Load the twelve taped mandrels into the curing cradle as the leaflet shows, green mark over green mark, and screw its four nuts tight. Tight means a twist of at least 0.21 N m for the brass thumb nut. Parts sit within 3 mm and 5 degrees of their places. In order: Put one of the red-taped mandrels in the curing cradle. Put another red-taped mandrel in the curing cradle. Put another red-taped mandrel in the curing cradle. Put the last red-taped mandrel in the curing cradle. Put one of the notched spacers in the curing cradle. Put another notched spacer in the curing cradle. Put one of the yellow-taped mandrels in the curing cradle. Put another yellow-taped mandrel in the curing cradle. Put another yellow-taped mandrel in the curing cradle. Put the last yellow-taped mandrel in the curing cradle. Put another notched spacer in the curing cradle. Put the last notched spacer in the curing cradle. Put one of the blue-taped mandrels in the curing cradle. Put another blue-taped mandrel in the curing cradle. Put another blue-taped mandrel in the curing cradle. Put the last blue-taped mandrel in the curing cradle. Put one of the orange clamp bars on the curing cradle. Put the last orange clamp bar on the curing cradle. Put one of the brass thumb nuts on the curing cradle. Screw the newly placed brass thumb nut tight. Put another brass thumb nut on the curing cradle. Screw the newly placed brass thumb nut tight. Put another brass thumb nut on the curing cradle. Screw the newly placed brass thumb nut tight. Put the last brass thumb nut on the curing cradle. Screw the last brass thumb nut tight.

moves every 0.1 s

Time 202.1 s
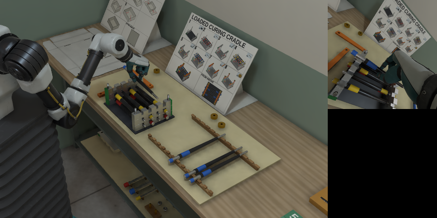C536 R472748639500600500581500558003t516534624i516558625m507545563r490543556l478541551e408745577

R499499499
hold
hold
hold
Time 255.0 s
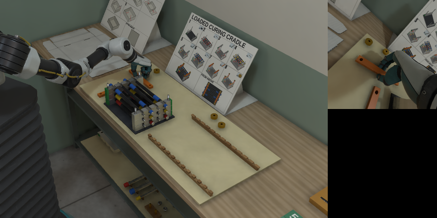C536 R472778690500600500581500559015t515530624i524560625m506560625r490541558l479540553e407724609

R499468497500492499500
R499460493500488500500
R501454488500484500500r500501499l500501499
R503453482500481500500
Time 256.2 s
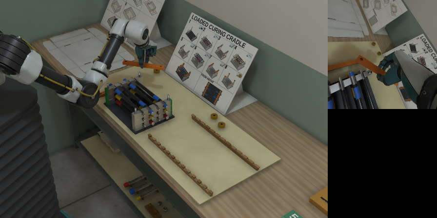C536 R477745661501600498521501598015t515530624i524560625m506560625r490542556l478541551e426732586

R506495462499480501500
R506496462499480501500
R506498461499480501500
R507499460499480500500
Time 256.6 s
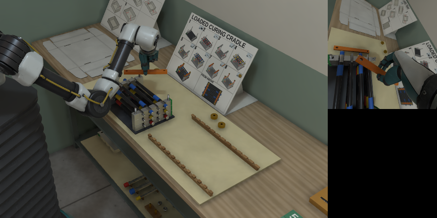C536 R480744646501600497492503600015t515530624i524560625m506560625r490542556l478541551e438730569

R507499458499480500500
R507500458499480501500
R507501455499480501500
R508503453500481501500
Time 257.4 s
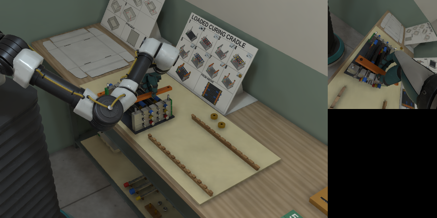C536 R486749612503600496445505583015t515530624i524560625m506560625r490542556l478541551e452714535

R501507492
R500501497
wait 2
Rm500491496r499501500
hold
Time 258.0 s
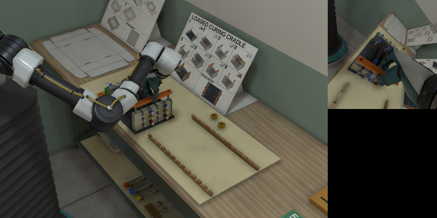C536 R487751610503600497442505581015t515530624i524560625m506560625r490543556l478541551e452713533

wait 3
R498499500
R498500499500499500500
R498501499
R498502499
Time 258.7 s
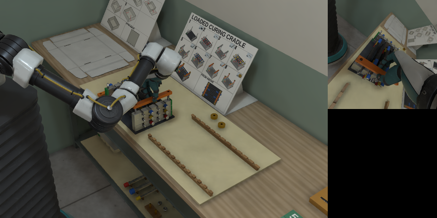C536 R487751610503600497441504581015t515530624i524560625m506560625r490543556l478541551e452713533

R498503499
R498504500
R498504500
R498504500
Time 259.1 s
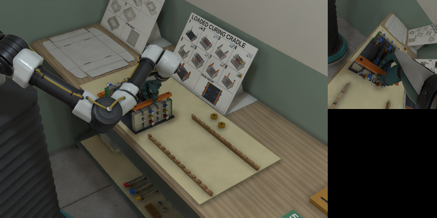C536 R486754610503600497441504581015t515530624i524560625m506560625r490543556l478541551e452714533

R499504500500500500500
R499504500
R499503500
hold
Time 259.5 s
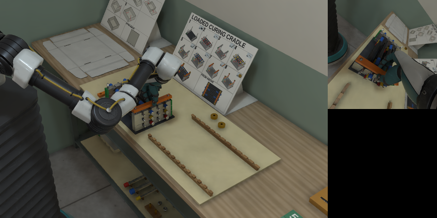C536 R486756610503600497441504581015t515530624i524560625m506560625r490543556l478541551e451716534

hold
hold
R499499500501500501500
R499501499503500502500
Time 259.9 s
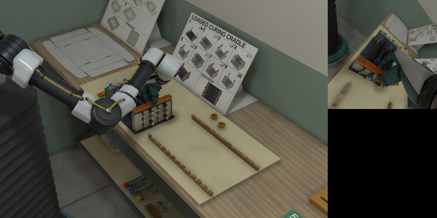C536 R486757610502600498441503581015t515530624i524560625m506559625r490543556l478541551e451716534

R500502499503500502500
R499501498503500502500
R499500500
R499500500
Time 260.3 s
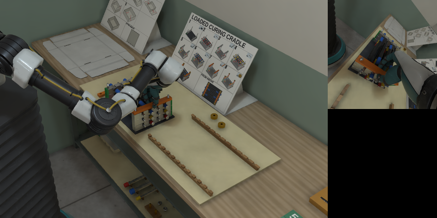C536 R486758610500600501441499581015t515530624i524560625m506560625r490543556l478541551e451715532

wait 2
R499499499t501513497i499494498m500493497
Rt500504499i500498499m500498499
Rt500499500i500501500m500501500
Rt500497500i500503500m500503500
Rt500495500i500505500m500505500
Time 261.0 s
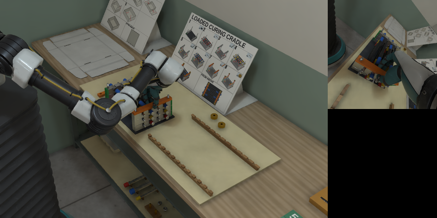C536 R487758610500600501441499581019t515528624i524561625m506561625r490543556l478541551e451715532

Rt500496500
Rt500499500i500504500m500505500r500499502l500499501
Rt500501500i500503500r500498503l500499503
Rr500499503l501498506
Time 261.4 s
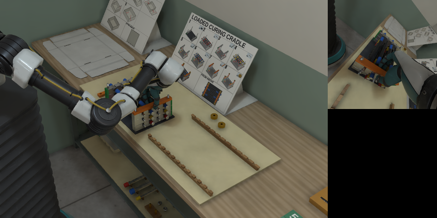C536 R487758610500600501441499581027t515525624i524566625m506567625r490542558l478540552e451715532

Rr500499506
hold
Rr500499505l500500503
hold
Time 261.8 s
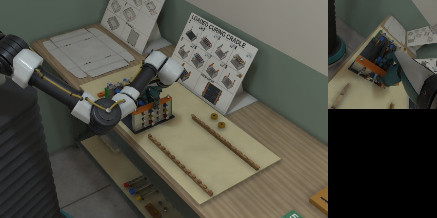C536 R487758610500600501441499581027t515525624i524567625m506568625r490541564l478539557e451715532

R499497500t500497500i500503500m500503500
R498490501r500500501l501500501
R497483503
R490479512
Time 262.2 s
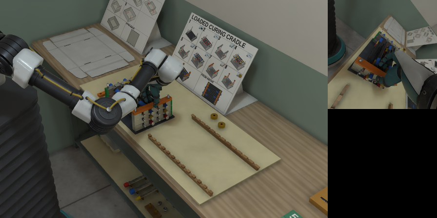C536 R486755610500600501441499581032t515523624i524570625m506570625r490540566l479539559e452714532

R482480523
R474485534
R469489541
R466493545
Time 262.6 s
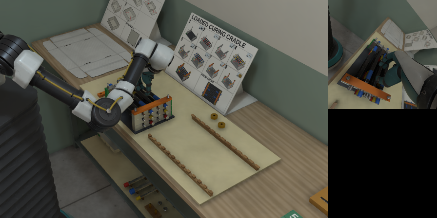C536 R477749623500600501441499581033t515522624i524570625m506571625r490540566l479539559e449721542

R466495545
R465496546
R466497545
R467498545499500499500
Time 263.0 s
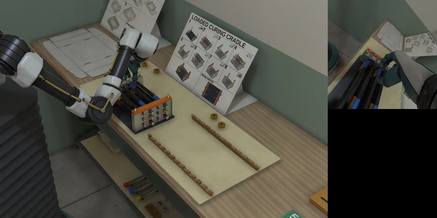C536 R463748641499600501441499581033t515522624i524570625m506571625r490540566l479539559e437732565

R466500544
R466503544
R467510542
R471521538
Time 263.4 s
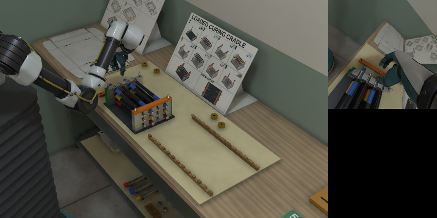C536 R450751660500600500441500581033t515522624i524570625m506571625r490540566l479539559e422735586

R477533530
R487538517
R493538506
R498530500
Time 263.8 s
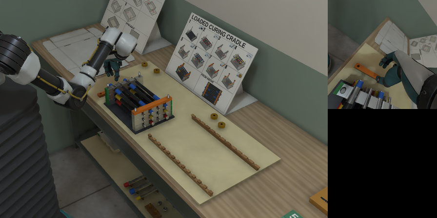C536 R443766668500600500441500581033t515522624i524570625m506571625r490540566l479539559e412737591

R499521499
R499511500
hold
hold
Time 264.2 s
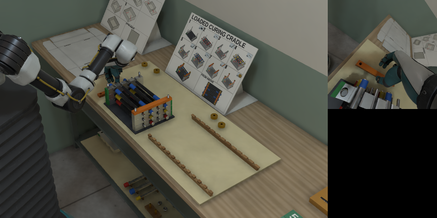C536 R443772668500600500441500581033t515522624i524570625m506571625r490540566l479539559e411738590

hold
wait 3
R498503499499501500500
R497509498
R497513498
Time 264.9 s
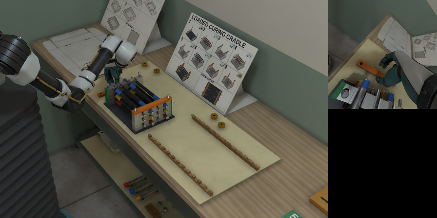C536 R443774668500600499442501581033t515522624i524570625m506571625r490540566l479539559e411738590

R498513499
R499509500
R499505500
R499501500
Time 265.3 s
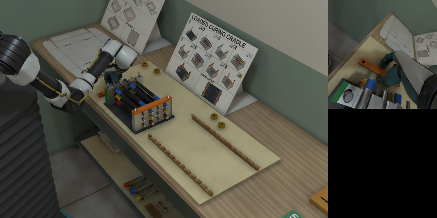C536 R443779668500600499442501581033t515522624i524570625m506571625r490540566l479539559e410739589

hold
hold
hold
Rt500506500i500496500m500495500
hold
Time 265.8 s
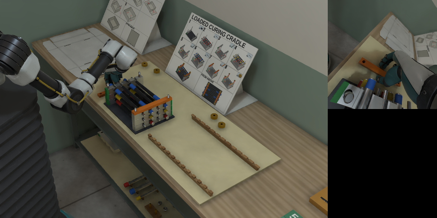C536 R443779668500600499442501581028t515525624i524569625m506568625r490540566l479539559e410739589

Rt500506500i500496500m500495500
Rt500505500i500496500m500495500
Rt500499500i500496500m500495500
Rt500499500i500496500m500495500
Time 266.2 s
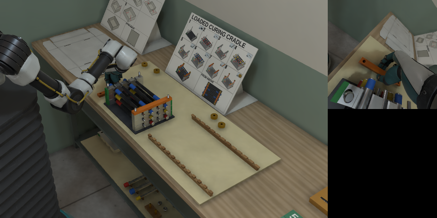C536 R443779668500600499442501581020t515528625i524563625m506562625r490540566l479539559e410739589

Ri500496500m500495500
Ri500496501m500500499
Ri500496501m500501500
Ri499494500
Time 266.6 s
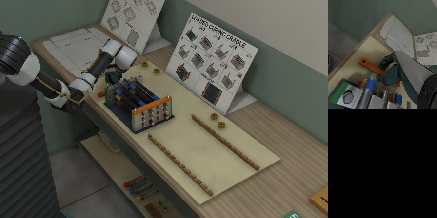C536 R443779668500600499442501581019t515527625i524560626m507562625r490540566l479539559e410739589

Rt500508498i499497498m500496499
Rt501514496i498495497m499492497r500500497l500500498
Rt502520494i498493496m499491496
Rt502518495i498492497r500500497l501500497
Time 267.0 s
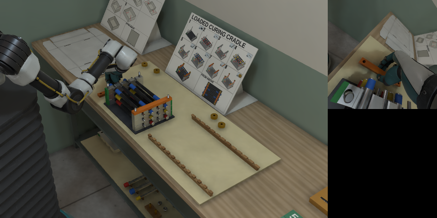C536 R443779668500600499442501581015t515529624i523560625m506560625r490540563l479539558e410739589

Ri499491497r500500497l501501497
hold
Rm500492497r500500497l500500498
Rr500501497l500500498
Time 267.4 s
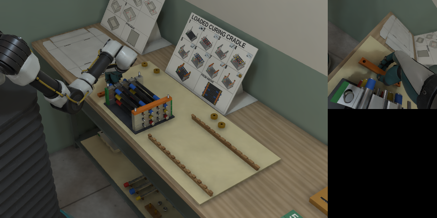C536 R443779668500600499442501581015t515530624i524560625m506559625r490540560l479540554e410739589

hold
R499494500t501517495r500501497l500501498
R499486499
R499476499501500500500
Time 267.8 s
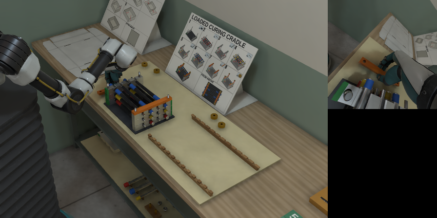C536 R443776667500600499442500581015t515530624i524559625m506560625r490541557l478541552e410739589

R500467499i498492497r500501499l500501499
R501457497501500501500
R502449495501500501500
R506449489501501501500
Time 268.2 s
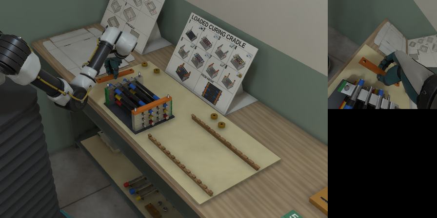C536 R444758666499600501442498581015t515530624i523560625m506560625r490542557l478541551e414737589

R512453481501501501500
R517466473501500501500m499491496r500501499
R520483468
R517499471501500501500
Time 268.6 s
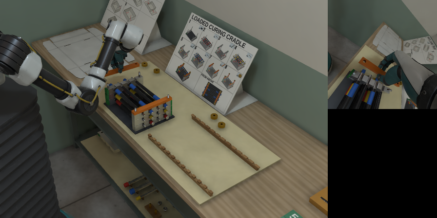C536 R451748655498600503443497582015t515529624i523560625m506559625r490543556l478541551e424735582

R512506479
R505506489
R501502496
hold
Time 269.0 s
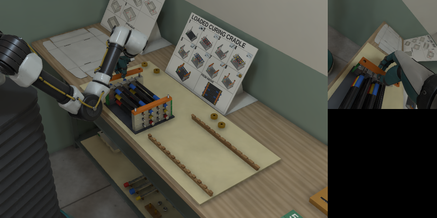C536 R454750651498600504443496582015t515529624i523560625m506559625r490543556l478541551e429736574

hold
hold
hold
Ri499493498
hold
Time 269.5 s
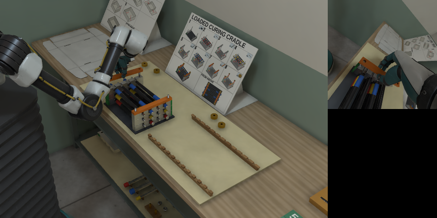C536 R454750651498600504443496582015t515530624i523560625m506559625r490543556l478541551e429736574

hold
hold
R498499500500499499500
R498501499500497498500
R498503499500497497500
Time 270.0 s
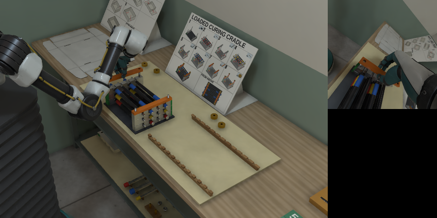C536 R454750651499600503441496581015t515530624i523560625m506559625r490543556l478541551e428736574

R498504499
R498504500
R499504499
R499504499
